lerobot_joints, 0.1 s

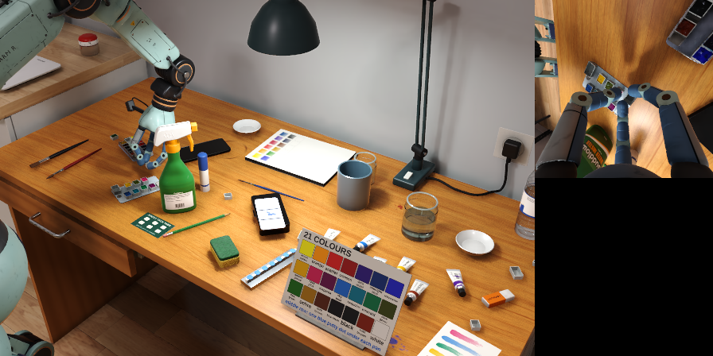R joints 6 51 82 9 62 11, 460 -18 798, -38 17 -91, 84 -36 -41, 14, tips 0 -12 145, 15 7 146, -15 6 146. Torso joints 271. Base. Camera -443 -1009 1615, 68 47 -56, 56 -83 -1
{"j1.pos": 5.7, "j2.pos": 51.2, "j3.pos": 82.4, "j4.pos": 9.1, "j5.pos": 62.1, "j6.pos": 11.2, "grip.pos": 10, "thumb_x.pos": 0.0, "thumb_y.pos": -12.3, "thumb_z.pos": 145.2, "index_x.pos": 15.5, "index_y.pos": 6.5, "index_z.pos": 145.9, "middle_x.pos": -14.6, "middle_y.pos": 6.2, "middle_z.pos": 146.0, "t1.pos": 271.2, "forward.pos": 0.0, "left.pos": 0.0, "turn_left.pos": 0.0}

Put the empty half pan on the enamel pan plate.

{"j1.pos": 7.0, "j2.pos": 51.3, "j3.pos": 83.7, "j4.pos": 9.0, "j5.pos": 60.8, "j6.pos": 10.2, "grip.pos": 0, "thumb_x.pos": 0.0, "thumb_y.pos": -12.4, "thumb_z.pos": 144.4, "index_x.pos": 10.2, "index_y.pos": 6.0, "index_z.pos": 144.2, "middle_x.pos": -9.6, "middle_y.pos": 5.8, "middle_z.pos": 144.2, "t1.pos": 271.2, "forward.pos": 0.1, "left.pos": 0.0, "turn_left.pos": 0.0}
